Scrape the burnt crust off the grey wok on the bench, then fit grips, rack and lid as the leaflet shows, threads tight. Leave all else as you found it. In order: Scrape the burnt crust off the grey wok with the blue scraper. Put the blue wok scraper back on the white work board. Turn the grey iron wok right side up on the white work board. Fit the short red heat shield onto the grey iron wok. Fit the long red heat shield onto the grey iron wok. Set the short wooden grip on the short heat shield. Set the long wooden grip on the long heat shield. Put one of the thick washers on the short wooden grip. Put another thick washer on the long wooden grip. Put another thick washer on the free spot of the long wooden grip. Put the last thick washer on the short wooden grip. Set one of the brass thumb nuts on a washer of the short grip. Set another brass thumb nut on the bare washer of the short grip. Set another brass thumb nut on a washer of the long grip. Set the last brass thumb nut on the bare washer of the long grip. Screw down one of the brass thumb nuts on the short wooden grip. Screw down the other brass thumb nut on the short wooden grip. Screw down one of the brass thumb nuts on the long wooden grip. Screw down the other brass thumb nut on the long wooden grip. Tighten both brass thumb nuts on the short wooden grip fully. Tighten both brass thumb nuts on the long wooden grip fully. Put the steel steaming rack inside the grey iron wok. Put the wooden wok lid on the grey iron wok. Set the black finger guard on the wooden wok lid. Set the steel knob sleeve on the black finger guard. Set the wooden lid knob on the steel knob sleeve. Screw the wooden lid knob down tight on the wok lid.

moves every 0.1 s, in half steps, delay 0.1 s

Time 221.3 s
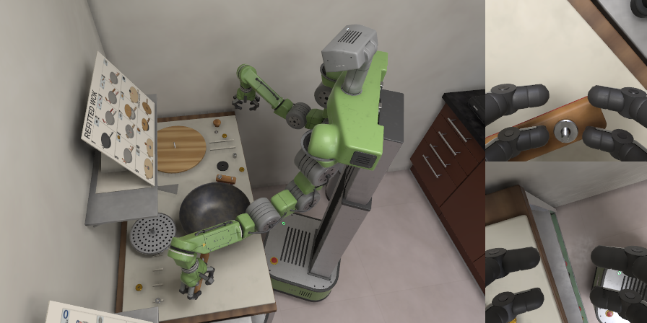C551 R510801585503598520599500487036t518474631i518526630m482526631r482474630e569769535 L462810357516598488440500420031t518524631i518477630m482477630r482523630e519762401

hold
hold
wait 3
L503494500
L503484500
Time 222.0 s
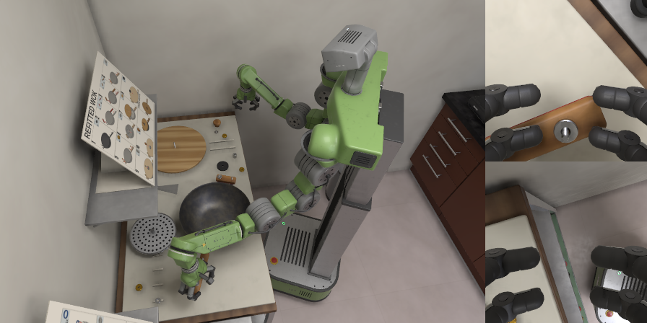C551 R510801585503598520599500487036t518474631i518526630m482526631r482474630e569769535 L462810357516598488440500420037t518527631i518473630m482474630r482526631e519762401

L503470500
L501464501
L503466503
L504476501
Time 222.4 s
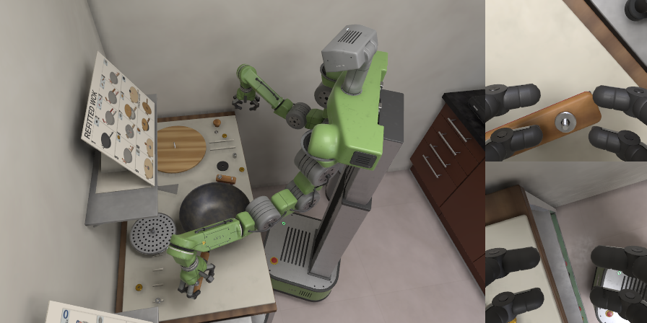C551 R510801585503598520599500487036t518474631i518526630m482526631r482474630e569769535 L462805357516598488440500420037t518527631i518473630m482474630r482526631e519759401

L503488500
hold
hold
L501498501
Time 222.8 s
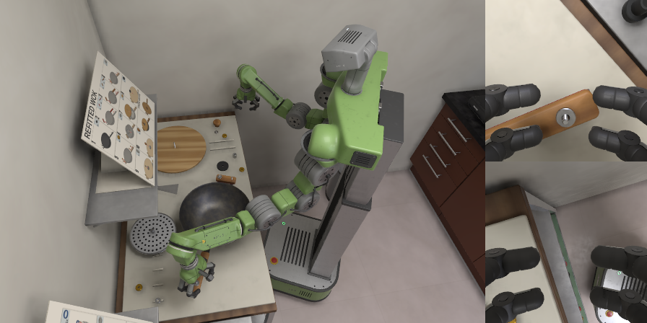C551 R510801585503598520599500487036t518474631i518526630m482526631r482474630e569769535 L462803357516598488440500420037t518527631i518473630m482474630r482526631e518757401

L497498500500498503500t500499500i500501500m500501500r500499500
L490498499500492506500
L474500495502484513500
L453502492504474523500
L435504488505464530500
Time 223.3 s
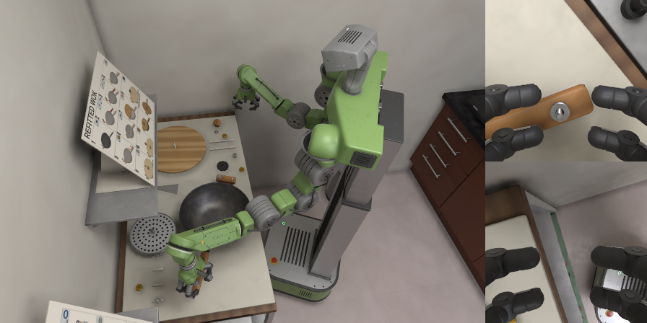C551 R510801585503598520599500487036t518474631i518526630m482526631r482474630e569769535 L458803356511599490446498416036t518526631i518474630m482475630r482526630e517757399

L419504484505456538500
L410508484506450541500
L408516485508448544500
L410526484510452542500
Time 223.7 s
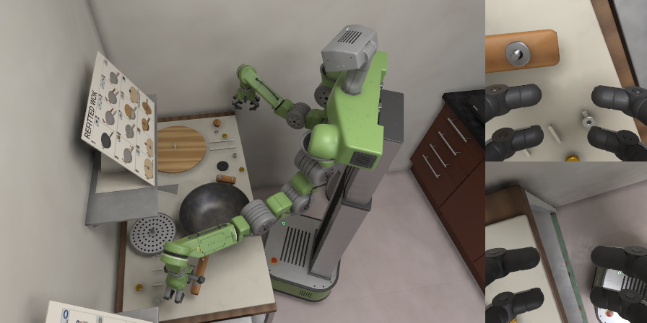C551 R510801585503598520599500487036t518474631i518526630m482526631r482474630e569769535 L441805353489599494477492403036t518526631i518474630m482475630r482526630e512758395

L416538484511454541500
L429542488511462535500
L447538492509472525500
L469526495506482517500
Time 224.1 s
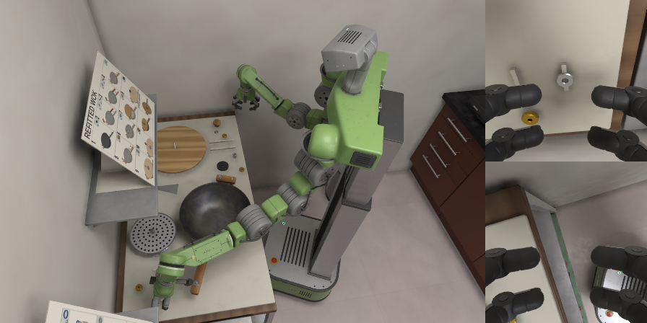C551 R510801585503598520599500487036t518474631i518526630m482526631r482474630e569769535 L425812350468595495505496400036t518526631i518474630m482475630r482526630e510761394

L486514498502490510500
L497506500500496506500
hold
L503498503
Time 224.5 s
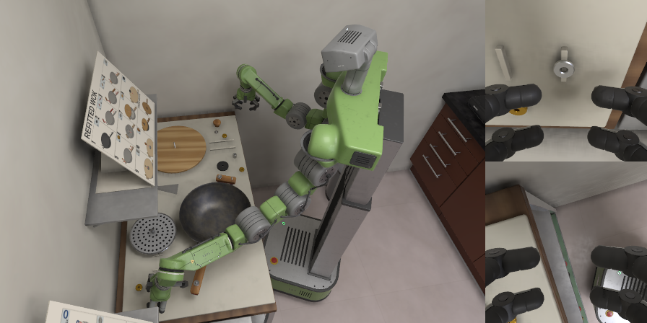C551 R510801585503598520599500487036t518474631i518526630m482526631r482474630e569769535 L420816349462592495514500401036t518526631i518474630m482475630r482526630e510763393

hold
hold
L499504501
L496514502
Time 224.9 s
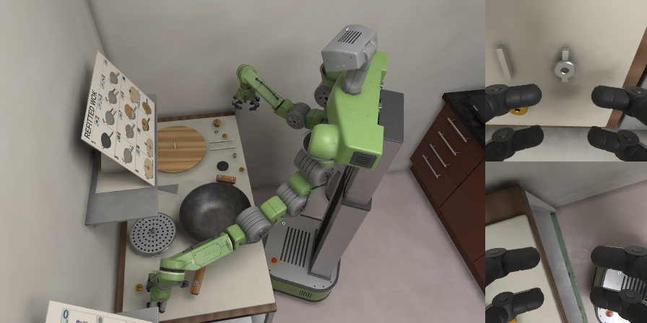C551 R510801585503598520599500487036t518474631i518526630m482526631r482474630e569769535 L420816349461592495514500401036t518526631i518474630m482475630r482526630e510763393

L493526502
L490536502
L492534500
L494528500
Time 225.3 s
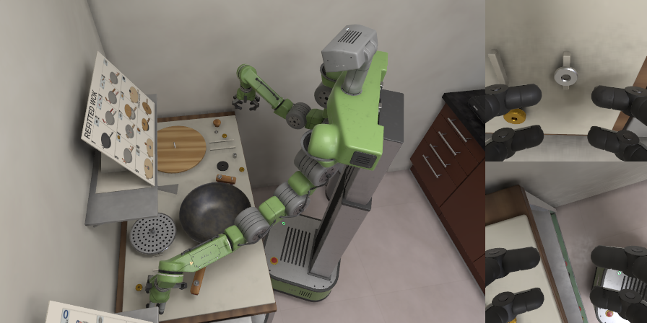C551 R510801585503598520599500487036t518474631i518526630m482526631r482474630e569769535 L418821349461592495514500401036t518526631i518474630m482475630r482526630e509763393

L499516501
L501508501
hold
hold
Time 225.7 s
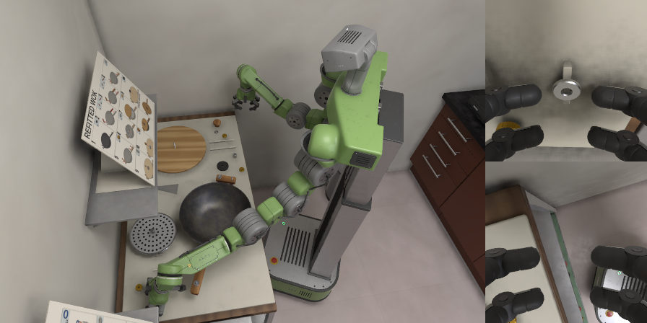C551 R510801585503598520599500487036t518474631i518526630m482526631r482474630e569769535 L417826349461592495514500401036t518526631i518474630m482475630r482526630e508764393

Lt500498500i500503500m500502500r500497500
Lt500492500i500508500m500508500r500492500
Lt500489500i500512500m500512500r500488500
Lt500490500i500510500r500490500
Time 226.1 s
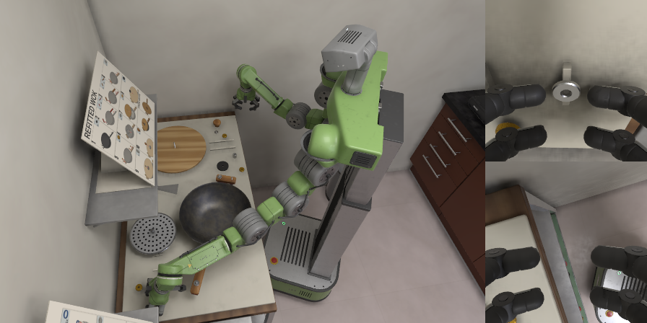C551 R510801585503598520599500487036t518474631i518526630m482526631r482474630e569769535 L417826349461592495514500401021t518518631i518481631m482481631r482519631e508764393

Li500505500m500505500r500495500
Lt500505499i500502499m500500499r500500499
Lt500503498i500505497m500502498r500498498
Lt500502498m500503498r500497498
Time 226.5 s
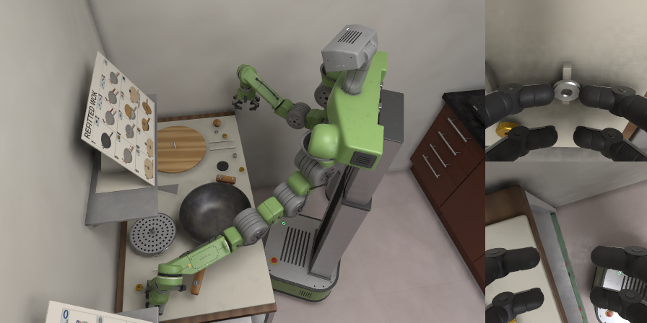C551 R510801585503598520599500487036t518474631i518526630m482526631r482474630e569769535 L417826349461592495514500401018t518519630i518485630m482486629r482514630e508764393

Lt500496498i500507497m500506498r500494498
Li500505499
Lt500495499m500504499r500496499
Lt500494498i500506499m500504499r500496499
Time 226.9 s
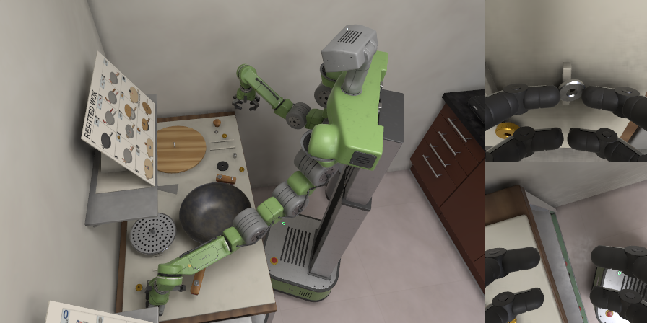C551 R510801585503598520599500487036t518474631i518526630m482526631r482474630e569769535 L417826349461592495514500401015t518518630i518488629m482492628r482508628e508764393

Lt500493497i500507498m500504499r500496499
Lt500492497i500509497m500505499r500495499
Li500508497m500503499r500497499
Lt500494497i500505499m500501500r500499500
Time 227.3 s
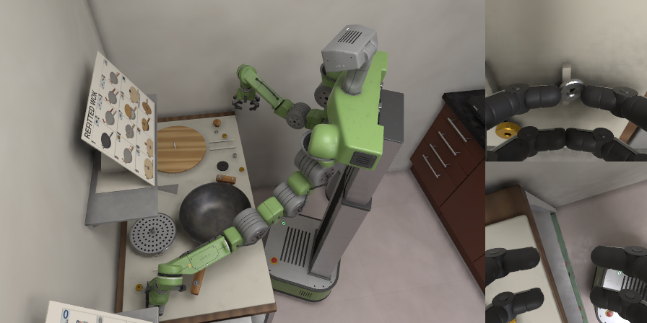C551 R510801585503598520599500487036t518474631i518526630m482526631r482474630e569769535 L417826349461592495514500401013t518518632i518489629m482494628r482506628e508764393

Lt500495497i500502501m500499501r500501501
L503494503t500496497i500501501
L506488503m500498501r500502501
L510480507500502500500t500497498
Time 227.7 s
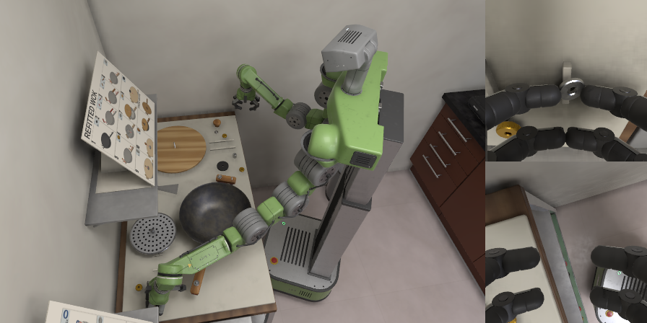C551 R510801585503598520599500487036t518474631i518526630m482526631r482474630e569769535 L418825349461592495514500401014t518517632i518488631m482492629r482508629e508764393

L523470513500506500500
L538460527500512500500m500499501
L558454543500518500500t500498499i500502499m500499501r500501501
L573452557500524500500
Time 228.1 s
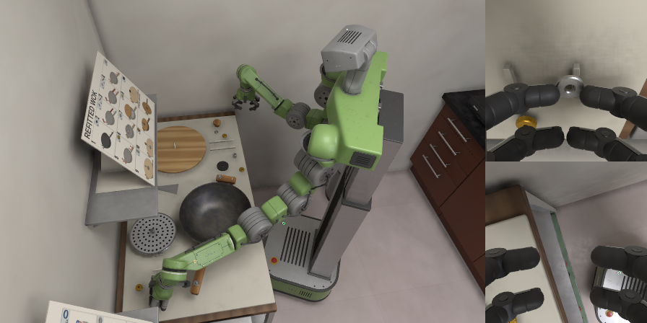C551 R510801585503598520599500487036t518474631i518526630m482526631r482474630e569769535 L423819353461592497508500400014t518517631i518487631m482491630r482509630e512766395

L583452567500530500500m500499500
L587452571501532499500r500501500
L589452572501534499500
L587452571501534499500
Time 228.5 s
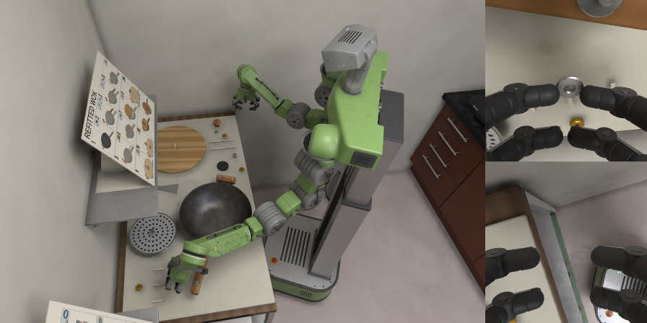C551 R510801585503598520599500487036t518474631i518526630m482526631r482474630e569769535 L439810367461592504488499401014t518517631i518487631m482490630r482510630e525771403

L583456567501532499500
L576462563501528499500
L560472550503524497500
L542482534503518497500e525500515
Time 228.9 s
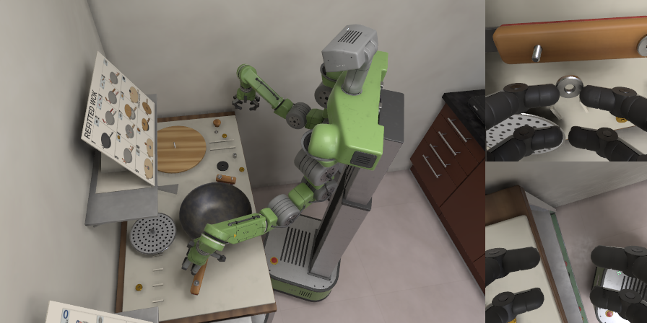C551 R510801585503598520599500487036t518474631i518526630m482526631r482474630e569769535 L456801381463592512467499406014t518517631i518487631m482490630r482510630e540771412

L522492518e510506507
Re499500501 L509500508503504500500e500512500
L503500503
hold
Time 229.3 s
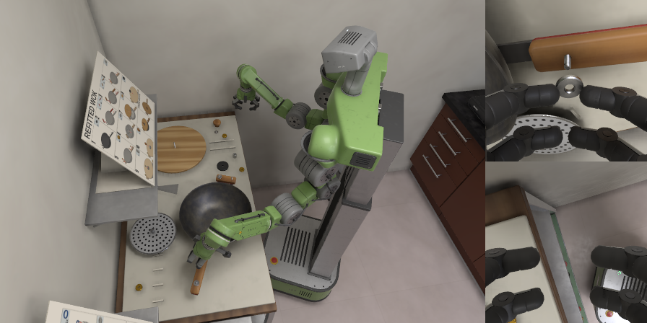C551 R510801585503598520599500487036t518474631i518526630m482526631r482474630e569769535 L459800384463592515463500407014t518517631i518487631m482490630r482510630e542773413

hold
hold
L501504501
L499512504
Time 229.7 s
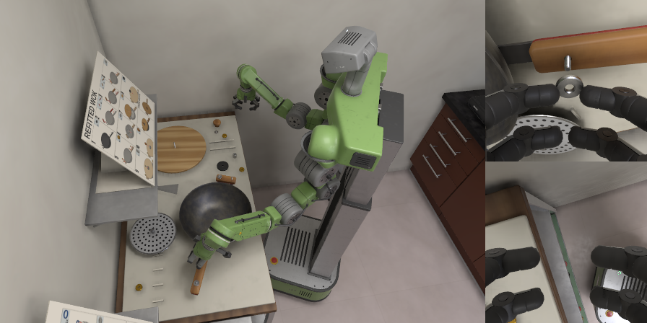C551 R510801585503598520599500487036t518474631i518526630m482526631r482474630e569769535 L459800384464592515462500407014t518517631i518487631m482490630r482510630e542773413

L497518506
L499520504
L500516503
L501510501
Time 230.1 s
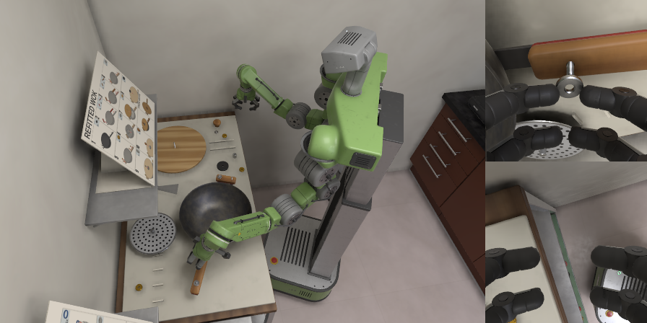C551 R510801585503598520599500487036t518474631i518526630m482526631r482474630e569769535 L458804385464592515462500407014t518517631i518487631m482490630r482510630e542775413

hold
hold
hold
L501500499
